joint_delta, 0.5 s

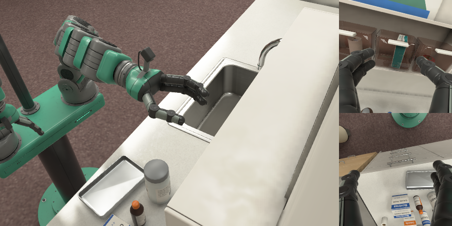R joints -3 -2 2 23 -4 31 -87, 413 -214 1161, 0 0 -100, 0 100 0, 126, tips 0 -75 146, 12 74 147, -12 74 147. L joints 25 11 -25 4 -10 15 147, 883 16 1418, 99 11 -11, 12 -98 15, 74, tips 0 46 145, 12 -45 146, -12 -45 146. Camera 1163 -344 1865, -48 51 -71, 76 65 -5

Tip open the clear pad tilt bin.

L507504496497477497522500t500500500i500500500m500500500
